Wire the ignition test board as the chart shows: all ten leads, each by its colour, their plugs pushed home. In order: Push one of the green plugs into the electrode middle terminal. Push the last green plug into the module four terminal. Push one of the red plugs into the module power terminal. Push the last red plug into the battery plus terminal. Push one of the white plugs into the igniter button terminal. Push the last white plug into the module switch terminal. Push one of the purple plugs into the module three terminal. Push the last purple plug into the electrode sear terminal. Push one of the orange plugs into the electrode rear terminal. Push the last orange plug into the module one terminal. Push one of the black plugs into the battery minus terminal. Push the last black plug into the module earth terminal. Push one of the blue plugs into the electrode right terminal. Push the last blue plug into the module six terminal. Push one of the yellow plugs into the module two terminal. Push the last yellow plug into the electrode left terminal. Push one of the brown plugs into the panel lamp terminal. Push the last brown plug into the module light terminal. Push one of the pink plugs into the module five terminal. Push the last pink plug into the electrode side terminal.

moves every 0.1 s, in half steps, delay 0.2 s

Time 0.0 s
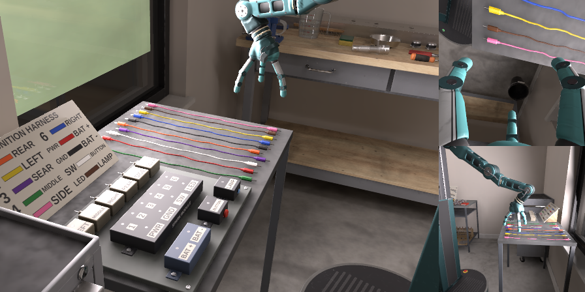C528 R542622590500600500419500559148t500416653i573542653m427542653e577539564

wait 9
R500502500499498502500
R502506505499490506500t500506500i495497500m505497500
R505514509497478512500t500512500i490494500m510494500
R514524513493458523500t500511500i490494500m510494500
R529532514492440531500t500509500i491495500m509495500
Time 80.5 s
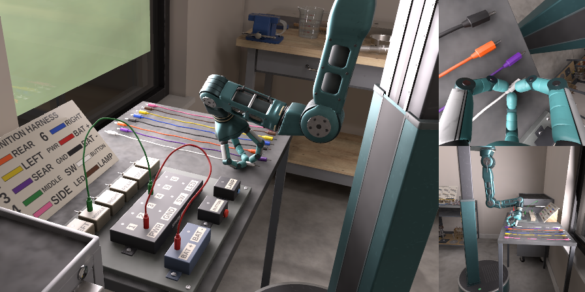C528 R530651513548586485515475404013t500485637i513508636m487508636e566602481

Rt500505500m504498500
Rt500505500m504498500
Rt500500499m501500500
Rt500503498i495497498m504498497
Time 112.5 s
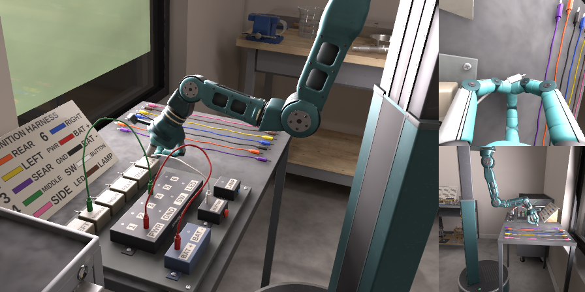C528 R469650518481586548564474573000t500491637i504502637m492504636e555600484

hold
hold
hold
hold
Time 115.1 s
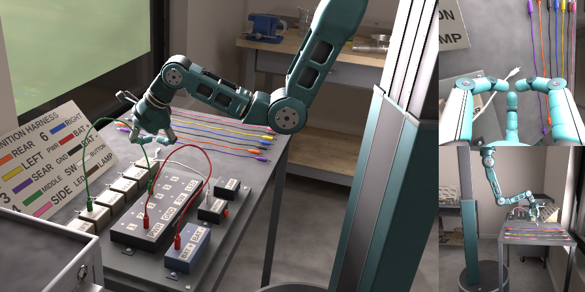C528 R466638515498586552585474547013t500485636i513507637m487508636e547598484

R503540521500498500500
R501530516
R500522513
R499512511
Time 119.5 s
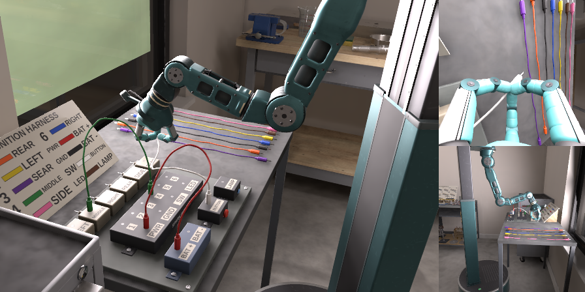C528 R467638522497586552584474547001t500490637i505503635m491505637e546598486

hold
hold
hold
hold
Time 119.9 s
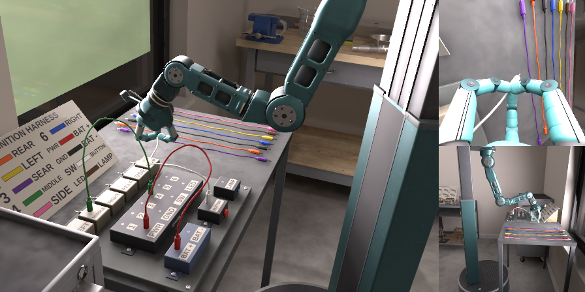C528 R467638522497586552584474547001t500490637i505503636m491505637e546598486

hold
R501482498498500499500t500503498i497498498m503498498
R502462492495498497500t500506496i493496495m507496495
R507438468485492495500t500509493i490494491m511494491
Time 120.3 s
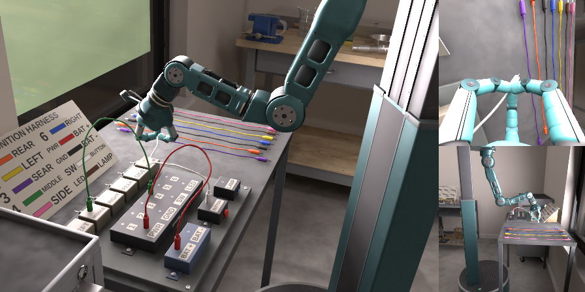C528 R467637522498586551584474547001t500490637i505503636m491505637e546598486

R514424438471486491500t500510492i488493490m513493489
R520422412460482487500t500512491i487493489m514492488
R523430396451478486500t500513490i486492487m515491486
R525438388447476486500i485492487m516491486
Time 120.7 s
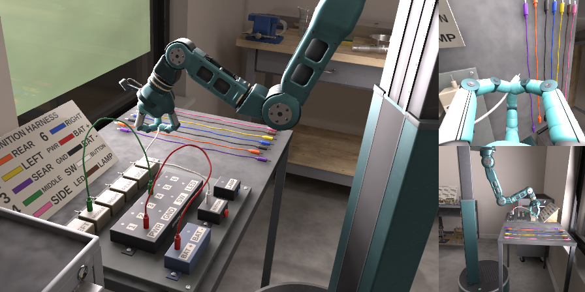C528 R469625513498592539580478556000t500490637i504502636m491505637e541596487

R527446384444476487500
R528458382442478487500
R528468378440476487500
R529484376442472479500
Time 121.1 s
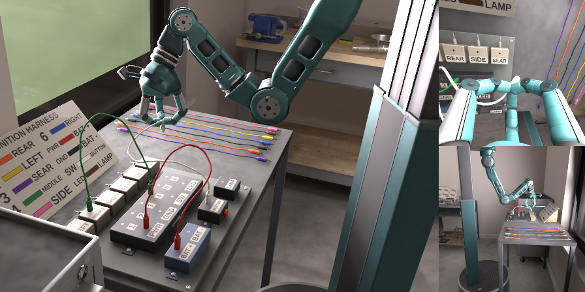C528 R475614489504600504567495574000t500490638i504502636m491505637e536594488

R526504377444466473500
R520538399453472477500
R514568425465482485500
R510578456479492492500
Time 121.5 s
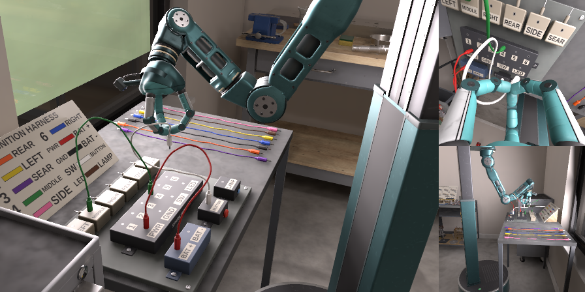C528 R481612464522592468551517584000t500490638i504502636m491505637e534594486

R507570481490496497500
R502550496
R500532500t500510493i489494491m512493491
R498514499
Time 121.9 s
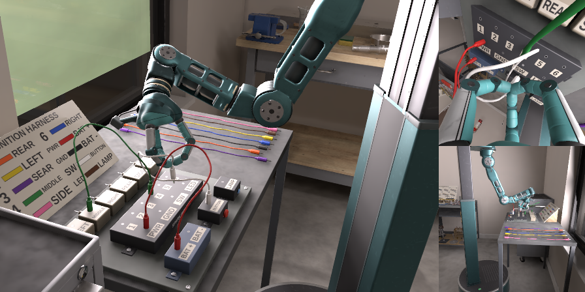C528 R483627456529586459547525585000t500490638i504502636m491505637e538596485

hold
Rm512493490
hold
hold
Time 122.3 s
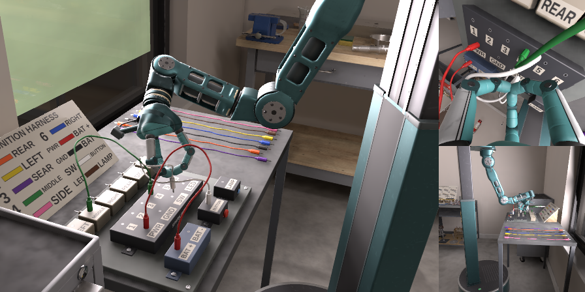C528 R483629456528586459547525584000t500490638i504502636m491505637e539596485

hold
R500502500493500505500
R500506500488500512500
R502508501
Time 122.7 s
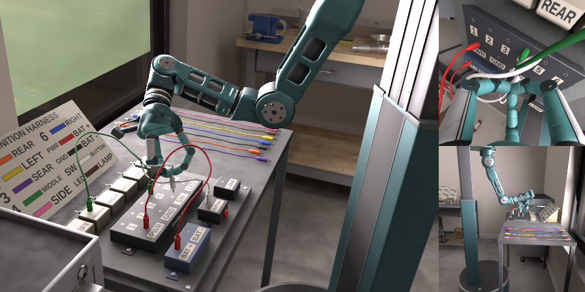C528 R483629456528586458547525584000t500490638i504502636m491505637e539596485

R502508501496500503500
R503508499
R501508498
R501510498
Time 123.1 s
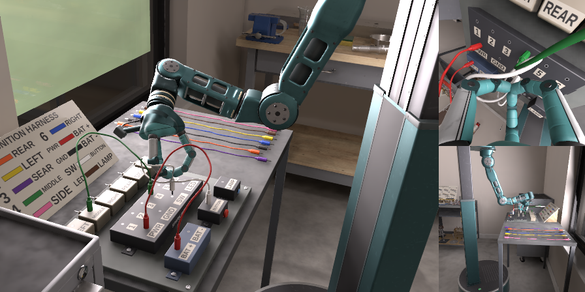C528 R483630456524585453546532583000t500490638i504502636m491505637e541597485

R500510500
R500510500
R499512502t500511492i488493490m513492489
Rt500513490i486492488m515492487
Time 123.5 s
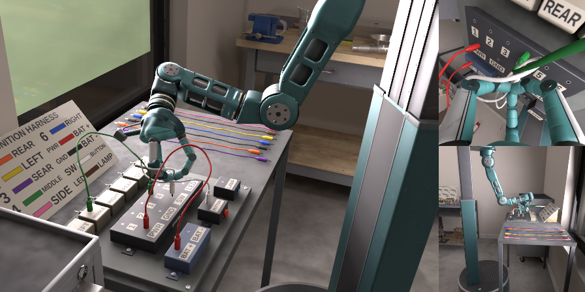C528 R483632455524585453546532583000t500490638i504502636m491505637e542597485

Ri485491486m516491485
Rm516491486
hold
R501506498
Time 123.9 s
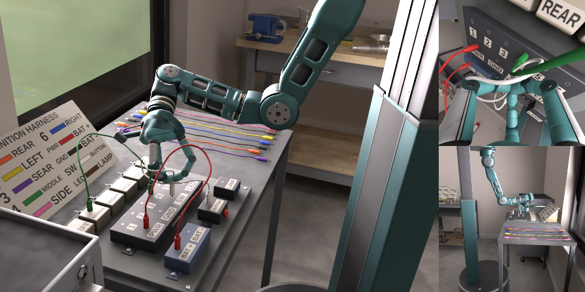C528 R483633456524585453546532583000t500490638i504502636m491505637e542597485

R501512498
R500520500
R500526500
R502532501
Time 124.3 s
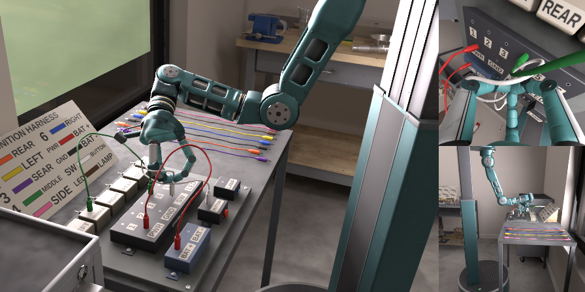C528 R483633455524585453546533583000t500490638i504502636m491505637e541597485

R501532498
R500530500
hold
hold
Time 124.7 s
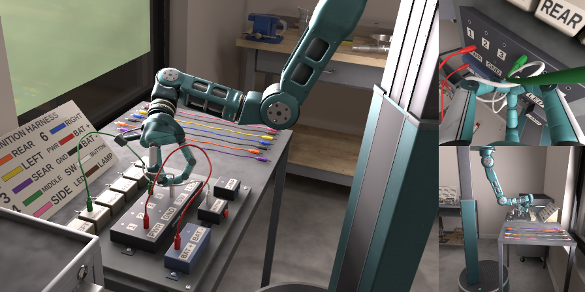C528 R483635455523585453546534582001t500489637i504502635m491505636e541597485

R501526498
hold
R501522498i486492489
R501512498500500500500t500510493i492495493m512493491
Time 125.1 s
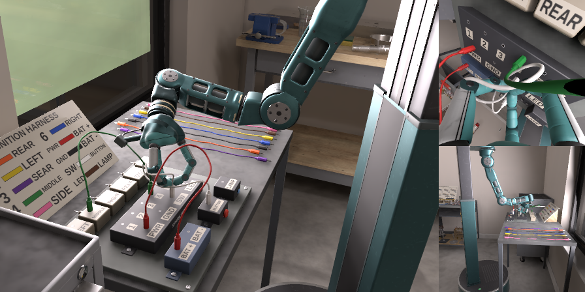C528 R483636456523585453546534582001t500489637i503502635m490506636e541597485

R500498500t500502497i502501499m504498497
R500490500t500497499i509505502m498501500
R500480500t500496499i510506502m496502500
R500466504t500495500i507504502
R498458508t500498500
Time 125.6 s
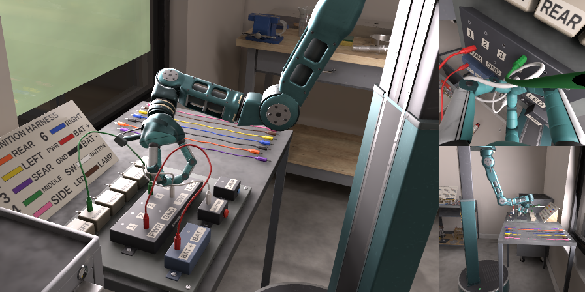C528 R483634456523585453546534582008t500487636i510506636m489506636e542597485

R489452513
R485454517
R480460524
R481468526
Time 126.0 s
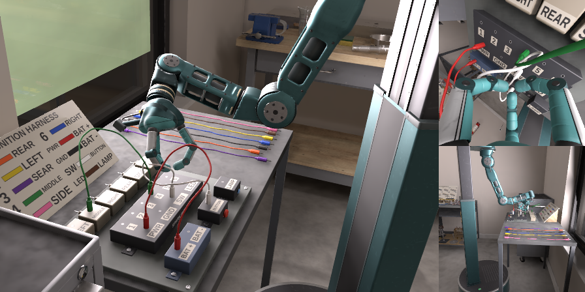C528 R481625458523585453546534582013t500485636i513507637m487508637e539596487

R489482519
hold
hold
hold
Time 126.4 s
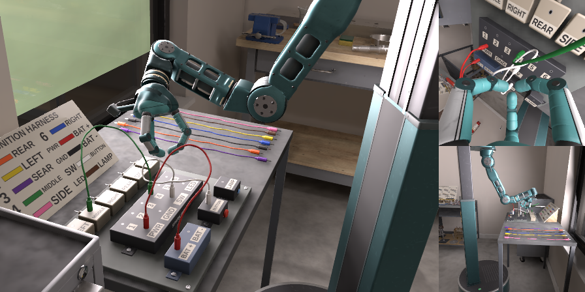C528 R478620462523585452546534582013t500485636i513507637m487508637e535594489

hold
R497488505503498508500
R498478514509494518500
R495476533526482543500
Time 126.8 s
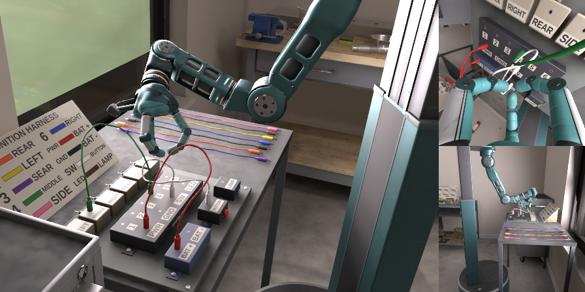C528 R478619462521586454543534583013t500485636i513507637m487508637e535594489

R495484551541472566500
R495492562553466583500
R497500567558462588500
R497506565562452583500
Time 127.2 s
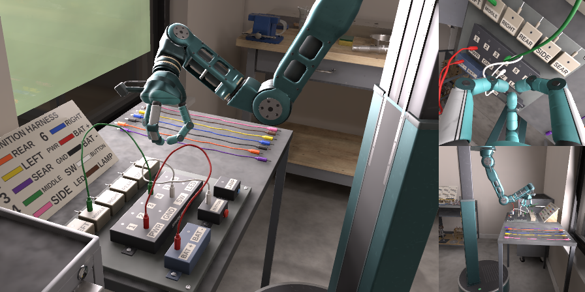C528 R476616474481597482512520597013t500485636i513507637m487508637e542597487

R499510562566446574500
R503512555567438563500
R506512547570432554500
R510512540570428543500
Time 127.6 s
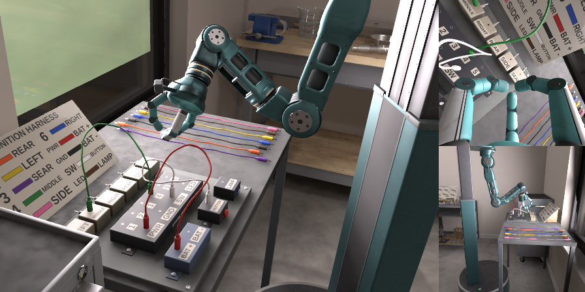C528 R475618486440580504478478595013t500485636i513507637m487508637e559601483

R515512534570426534500
R521512530569422527500
R527512526568420520500
R533512525567416512500
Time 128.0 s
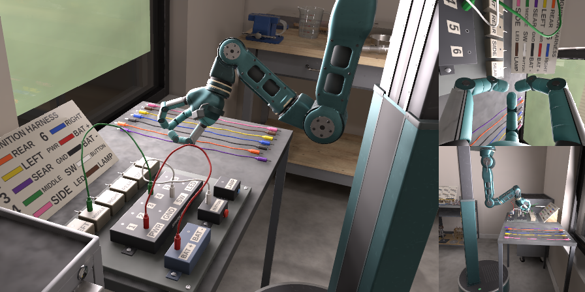C528 R477619494419559501450430551013t500485636i513507637m487508637e570602480

R538510523566414505500
R547512523565412498500
R553512523566410492500
R560512527563406484500
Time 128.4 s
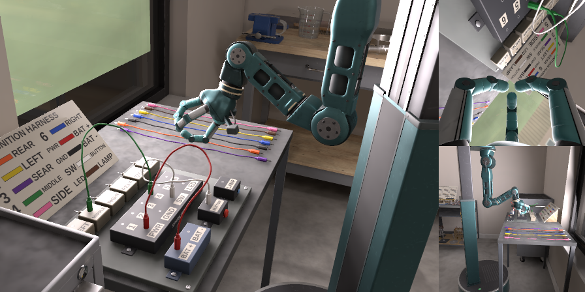C528 R485622498422559478444419481013t500485636i513507637m487508637e572602479

R565512531561406474500
R572512535559406466500
R577514539554406457500
R583516544547408445500
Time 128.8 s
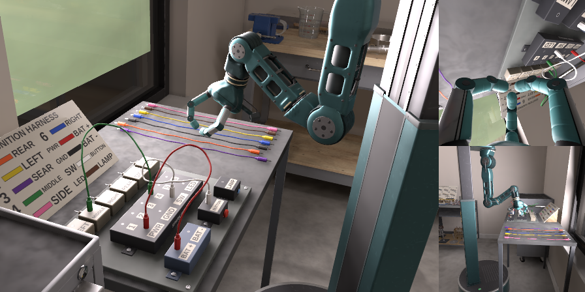C528 R499625505453582466469449420013t500485636i513507637m487508637e570602480

R586520548538414434500
R582522551524424427500
R576526550513436426500
R562528541504450436500
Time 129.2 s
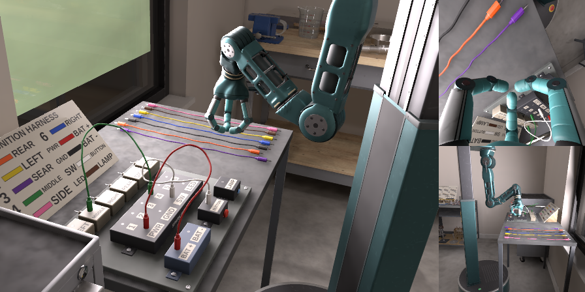C528 R521630517519596481514479403013t500485636i513507637m486508637e565602483

R547530532502464450500
R527528517500480471500
R514522507502490487500
R504512500
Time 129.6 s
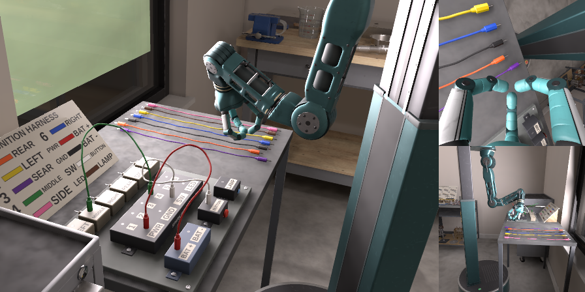C528 R530635523549586490527474407013t500485636i513507637m486508637e562601484

R500506500
hold
R500500500
R500500500500502500500
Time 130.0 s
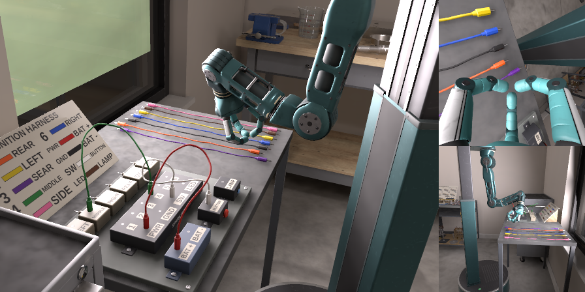C528 R530637523551586491528474408013t500485636i513507637m486508637e563601484

R494510504500510500500
R489522510500520500500
R485536513500528500500
R485546513500528500500
R496546505502518501500
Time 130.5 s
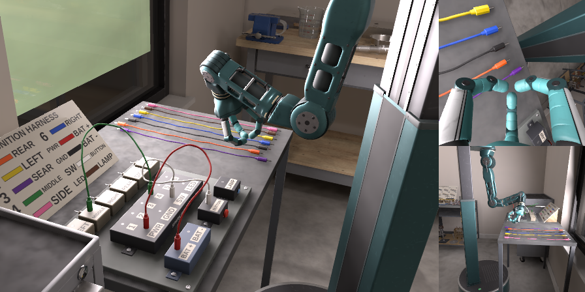C528 R529640524550586487519474405013t500485636i513507637m486508637e559601486

R508538497
R515528492
R517520493
R516510494
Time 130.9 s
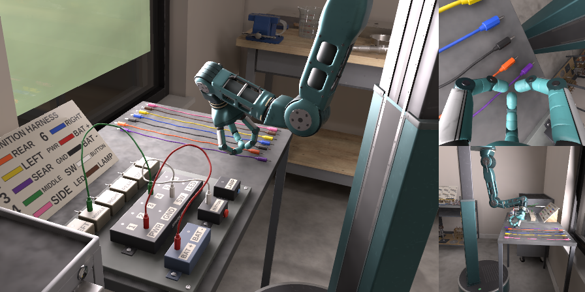C528 R528649525548586482509474404013t500485636i513507637m486508637e560601486

R519504493
R520500492
R522500491
R522500491t500500501
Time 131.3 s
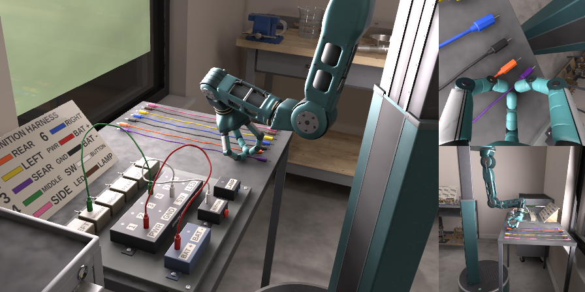C528 R532651523548586482509475404013t500485636i513507637m486508637e564601484

R522500491
R521500493
R519502493
R514504494
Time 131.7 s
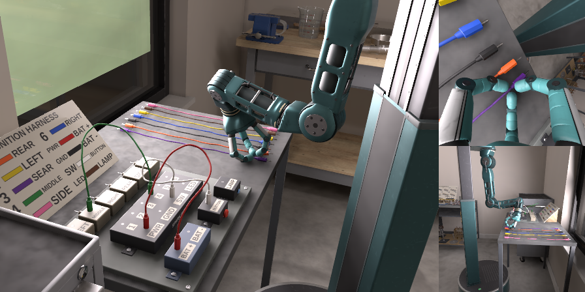C528 R537650521548586482509475404013t500485637i513507637m486508637e568602481

R509506495
hold
hold
hold
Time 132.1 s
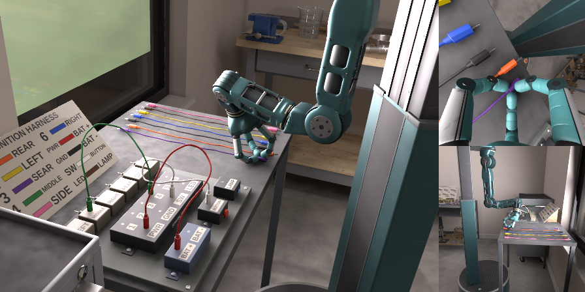C528 R539651521548586482510475404013t500485637i513507637m487508637e570602480

Rt500505500i495497500m504497500
hold
Rt500505500i500500499m501500500
R504504497t500503498i497498498m504498497
